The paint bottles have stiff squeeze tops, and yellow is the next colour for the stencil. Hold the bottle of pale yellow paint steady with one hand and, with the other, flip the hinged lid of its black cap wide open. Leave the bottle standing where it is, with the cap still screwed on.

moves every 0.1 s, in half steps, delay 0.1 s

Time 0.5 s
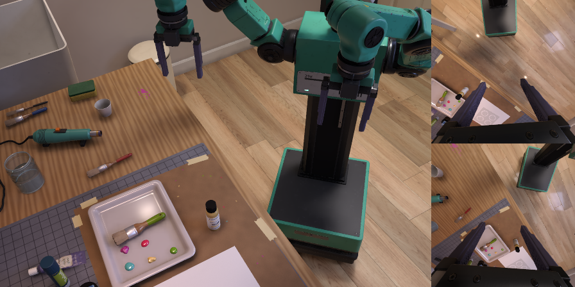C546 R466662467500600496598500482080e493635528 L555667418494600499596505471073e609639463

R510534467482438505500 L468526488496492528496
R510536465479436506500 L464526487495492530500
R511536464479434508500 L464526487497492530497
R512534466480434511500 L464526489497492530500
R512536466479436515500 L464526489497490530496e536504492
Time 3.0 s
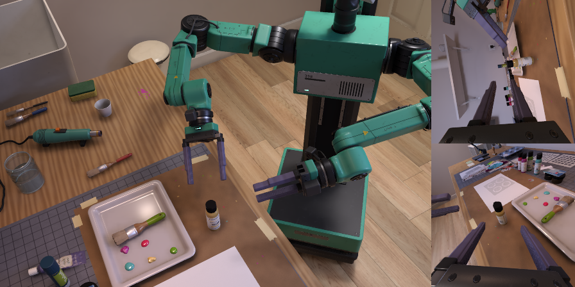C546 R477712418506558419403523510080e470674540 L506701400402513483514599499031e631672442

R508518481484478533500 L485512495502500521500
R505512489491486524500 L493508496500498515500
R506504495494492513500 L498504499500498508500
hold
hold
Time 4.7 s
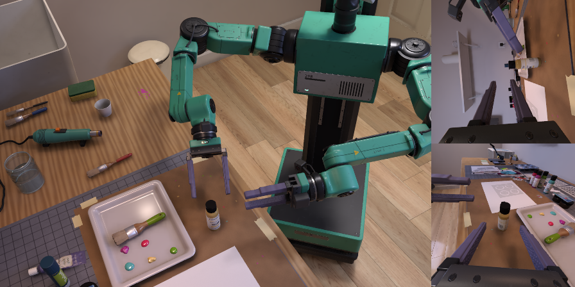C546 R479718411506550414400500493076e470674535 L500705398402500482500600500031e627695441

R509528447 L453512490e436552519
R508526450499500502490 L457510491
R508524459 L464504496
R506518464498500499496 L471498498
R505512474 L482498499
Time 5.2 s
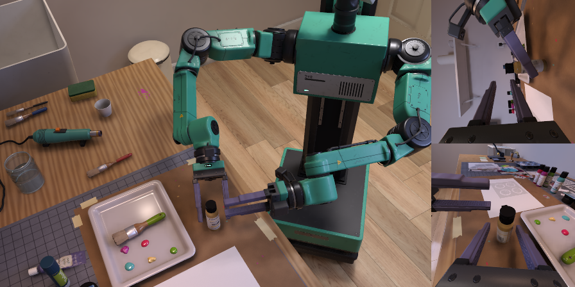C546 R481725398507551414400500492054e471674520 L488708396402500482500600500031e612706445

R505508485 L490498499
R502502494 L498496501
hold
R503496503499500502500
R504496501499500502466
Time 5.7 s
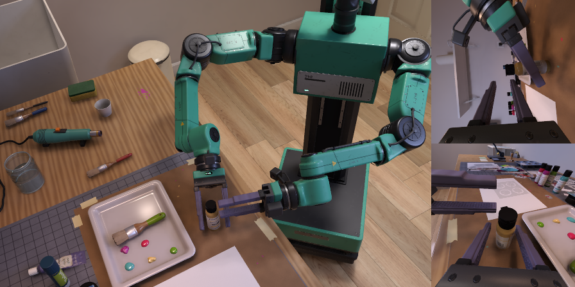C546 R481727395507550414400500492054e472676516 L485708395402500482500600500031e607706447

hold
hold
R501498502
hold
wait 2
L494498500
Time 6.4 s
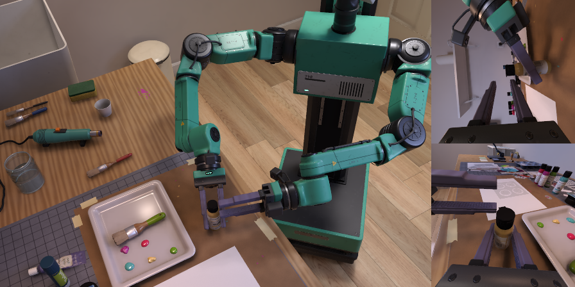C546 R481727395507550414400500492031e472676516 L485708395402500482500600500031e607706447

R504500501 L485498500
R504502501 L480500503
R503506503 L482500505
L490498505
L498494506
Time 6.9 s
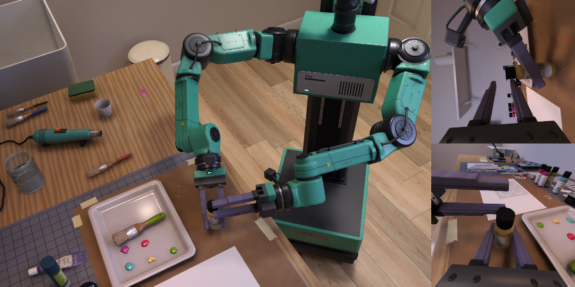C546 R481727395506550413400500492031e472676516 L481708395402500482500600500031e601706449

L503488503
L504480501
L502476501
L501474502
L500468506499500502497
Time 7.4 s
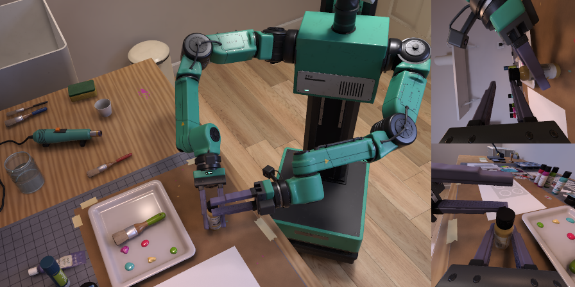C546 R481727395506549413400500493031e472676516 L480706396402501482501600500032e602704448

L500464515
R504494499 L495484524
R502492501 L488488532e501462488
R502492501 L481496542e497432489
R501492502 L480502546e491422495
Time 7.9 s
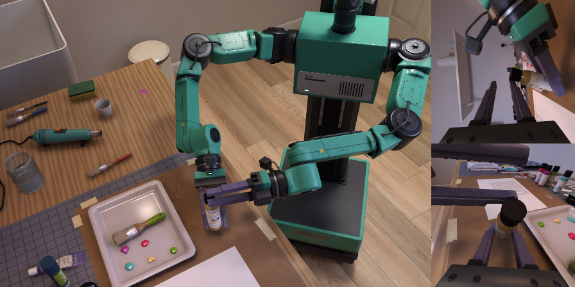C546 R481728395507550414400500492034e472676516 L478700399402500482500600500029e603697445

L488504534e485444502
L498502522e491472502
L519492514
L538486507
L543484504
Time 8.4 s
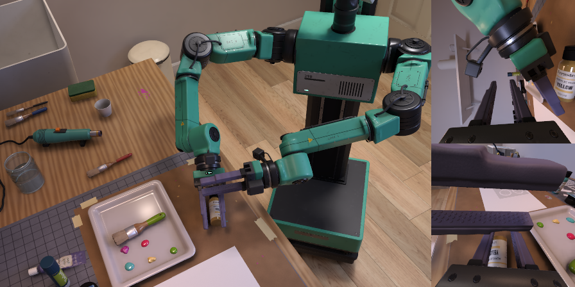C546 R481727395507550414400500492025e472675516 L476700407402500482500600500029e603683444

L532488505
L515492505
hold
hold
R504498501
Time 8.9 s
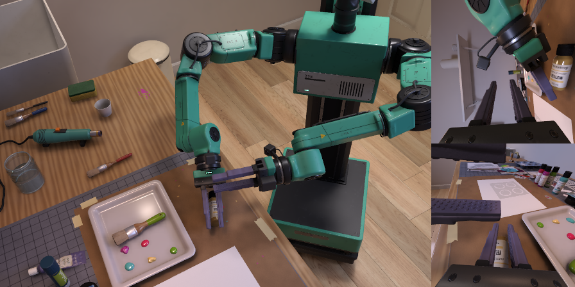C546 R481727395507550414400500492020e472675516 L482698407402500482500600500029e609678443

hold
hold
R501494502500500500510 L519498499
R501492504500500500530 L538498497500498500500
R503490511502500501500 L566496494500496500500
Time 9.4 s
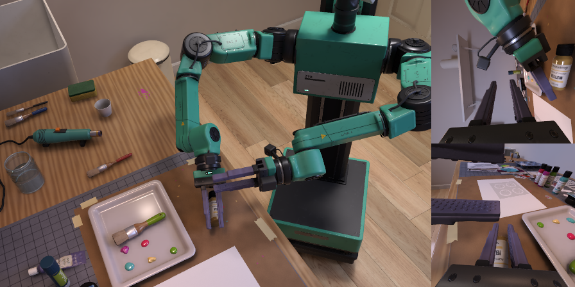C546 R481727395507550414400500492020e472675516 L483698407402500482500600500029e610678442

R505490520508500502536 L590494493500494500500
R506494537516500501500 L605496489500494500500
R504498551525500501500 L610496488499494502500
R501506554529500502500 L612498489499494502500
R500514548526500504495 L610498488500494500500
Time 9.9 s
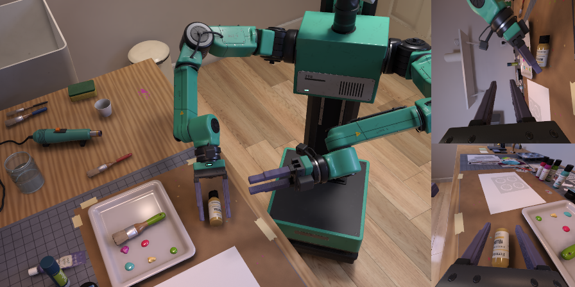C546 R481726402506559420400500492056e473667519 L507698404403500477500600500029e632673441

R501520532516500501500 L606498487500494500500
R502522515508500500494 L597498489500494500500e583512529
R500520506 L575498493500496500500
R501512502 L547498495500498500500
R501504502 L523500499
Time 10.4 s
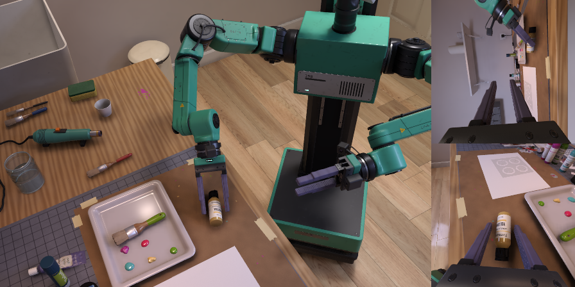C546 R481731409506569428400500492050e474663520 L533698401404500471500600500029e655675448

hold
hold
R501498502500500500470
L502498501
hold
hold
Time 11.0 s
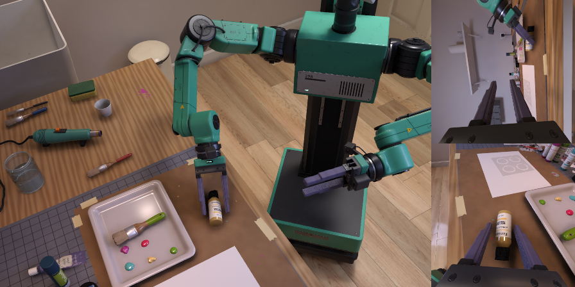C546 R481732409506569428400500492038e474663520 L536698401404500471500600500029e658677449

hold
R500498500
hold
hold
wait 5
R501488502
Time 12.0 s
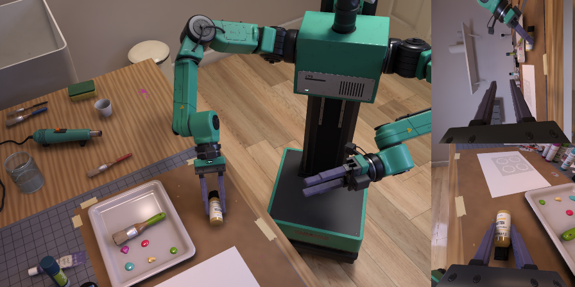C546 R481732409506570428400500492031e474663520 L536698401404500471500600500029e658677449

R499474502499498502500
R499462502501494511500
R498460499502488521500
R499468498504480535500
R497478497505472547500
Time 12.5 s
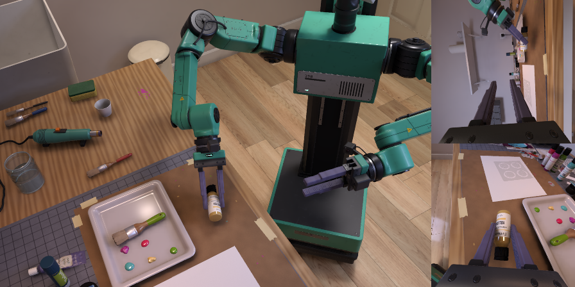C546 R480724409503571429402489486031e476660520 L536698401404500471500600500029e658677449

R495482496506468552500
R493486496508466552500
R495488496510466551500
R497490497512466551500e519484478
R497490497514466552500e510496480
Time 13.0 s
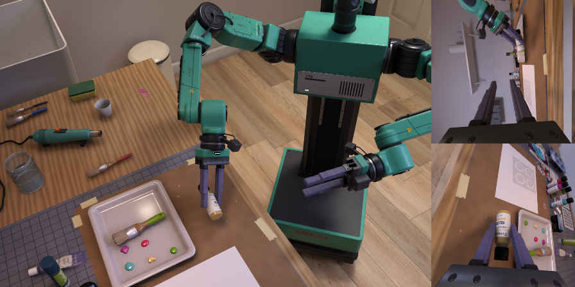C546 R479721407489574433426449456031e481652516 L536698400404500471500600500029e658677449

R497490497514466550500e501506482
R497490497517468549500e499512481
R499492496519466549500e502510478
R500494494521466548500e505508474
R502494494521466548500e508508473
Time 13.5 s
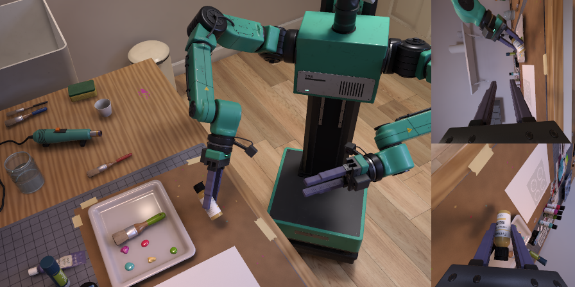C546 R478719406474575439475434429031e482653511 L536698400404500471500600500029e658677449

R501496496524466547500
R502496494524466545500e512504472
R504498495527466543500e511508470
R504500495529466544500e513508470
R506500495531464544500e517508470
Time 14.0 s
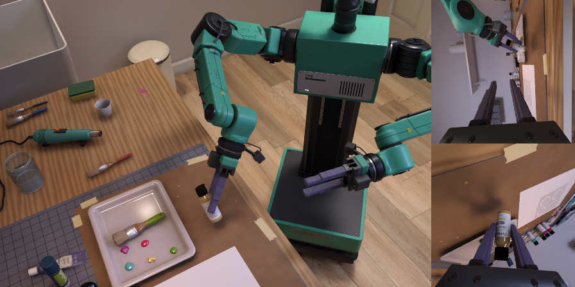C546 R478719404461575447525453415031e485654504 L536698400404500471500600500029e658677449

R506500495531466543500
R506500495530468538500e515512469
R506504495530470534500e502528471
R503514497524478526500e499534475
R501522498514486517500e499530481
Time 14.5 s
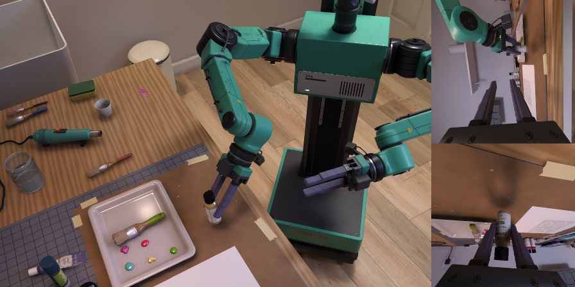C546 R479720402449573454561493421031e488657497 L536698400404500471500600500029e658677449

R502522501506494508500e500522487
R503520503501498502500e498514491
R501514502
R501508502
hold
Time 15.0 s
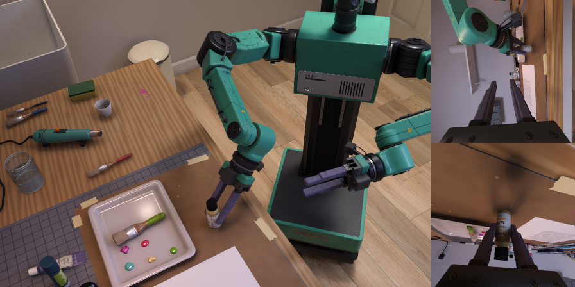C546 R479726402447572455565500424031e488662494 L536698400404500471500600500029e658677449

hold
R501500502500500500526
hold
hold
hold
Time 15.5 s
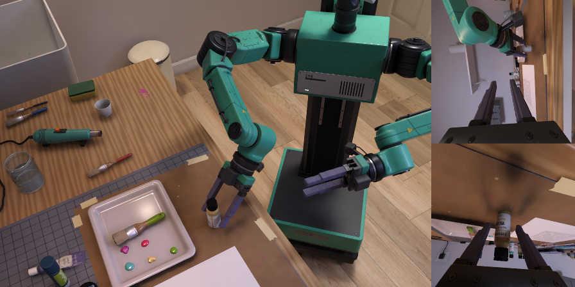C546 R479726402447572455565500424057e488662494 L536698400404500471500600500029e658677449

R503494503
R508488509
R516476515
R524464524
R529454529499500496500
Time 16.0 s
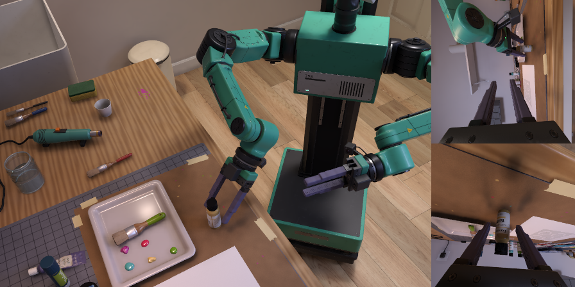C546 R482723404447572455565500424057e488661495 L536698400404500471500600500029e658677449

R530452534495504490500
R520458533487508480503 L497498503
R506470531480512467500e462510551 L494500505
R492480527475516457500 L487500509
R483488524473520448500e457524567 L478502512
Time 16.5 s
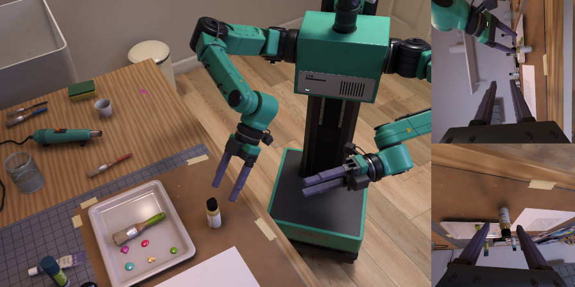C546 R487713412458575449558479421060e483657505 L535698401404500471500600500029e657677449

R481492522473522442500e463526568 L470502516
R480494519476522441500e469532564 L467504520
R481494515480522440504e474538553 L465506521
R482496511483520437500e480536546 L463506520
R483500509488520436500 L463504518
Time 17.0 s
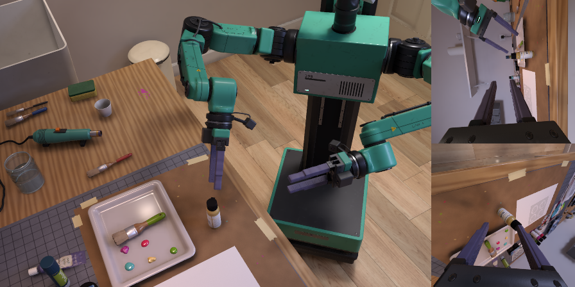C546 R481711417489578438517440422064e473665523 L526700405404500471500600500029e650673446

R484502506491520437500 L465504519
R485506502496520436503e494522515 L465506521
R486506498498520435500e497512503 L465506519
R487508494502518436500e500504494 L465504519
R488512492507516435500e502502480 L465504521
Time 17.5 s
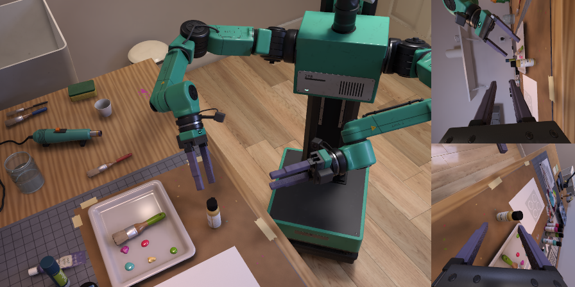C546 R476713417523571434465442426067e470672529 L516702410404500471500600500029e639670443

R488512490509516434503e503500468 L465504519
R487512486513516435500e507500456 L465504519
R488512484514512439500e511502443 L468504518
R492512485514510446500e513508441 L472504517
R493508488512508458500e514512446 L479502515
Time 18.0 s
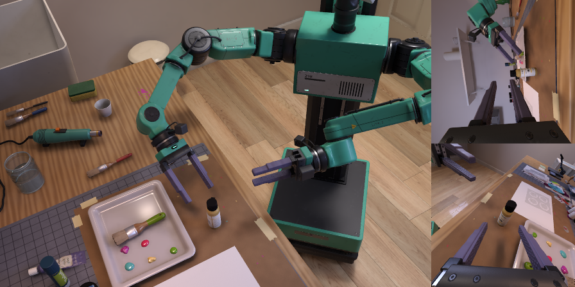C546 R472717414553557437432483429070e472673519 L506703415404500471500600500029e629668442

R496502493508504473500e512512460 L488500511
R501498496504502487500 L496498507
R502498499502502494500
L501498502
hold
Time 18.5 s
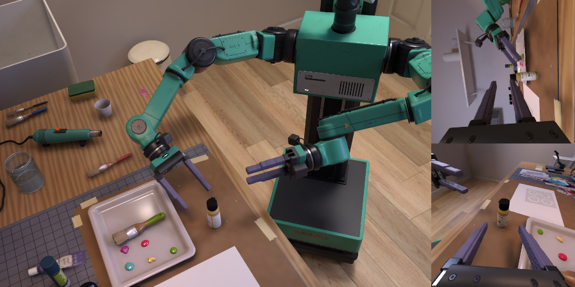C546 R471718412561550438428500430070e474675510 L503704416404500471500600500029e625668442

R503496503
hold
hold
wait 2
L502498499
hold
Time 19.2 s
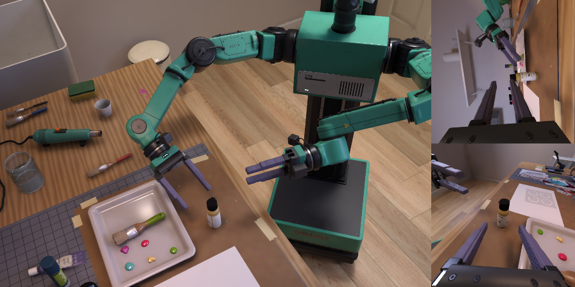C546 R471718412560550438428500430070e474675511 L503704416404500471500600500029e625668442

hold
hold
R510504495500500500503 L494502498
R519510487 L483506495
R528520475 L467510490
R537526465500500500494 L456512485
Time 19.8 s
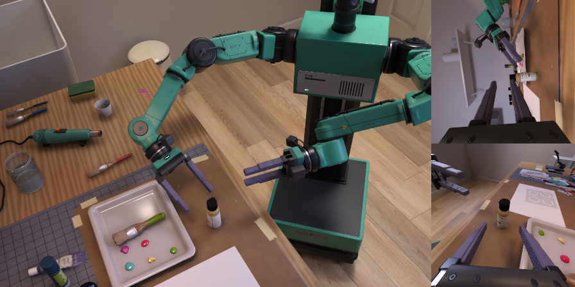C546 R472720410560550438428500430073e474675509 L501705416404500471500600500029e623669442

R540528462e528486456 L452512486
R539528466500500500484e533484451 L456508487
R536522471e533488451 L464504489
R530518476498502501496e531488457 L471500492
R523514484 L480498496
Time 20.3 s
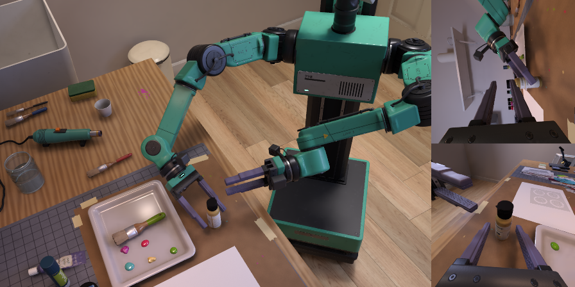C546 R482727401561550439429501430057e481671498 L488708411404500471500600500029e611675443

R515506492 L490498499
R509500498
hold
hold
R504498501500500500466 L502498501
